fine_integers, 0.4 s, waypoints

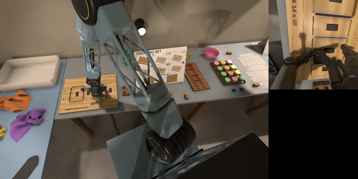R 585 205 53, 15 8 -99, 94 -31 12, 0, tips 0 -12 176, 30 97 175, 0 9 178, -30 97 175. Base. Head -25 56. Camera 4 173 923, 50 -24 -83, -42 -91 0
58489,20536,5262,25036,18363,2596,0,0,-1235,17589,3034,9702,17524,0,853,17823,-3035,9690,17504,0,0,0,-4375,9829

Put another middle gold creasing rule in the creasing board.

58531,20708,4543,25089,18380,2837,0,0,-774,17436,3034,9629,17532,0,-3,17458,-3034,9686,17498,-5,-4,-2,-4369,9827
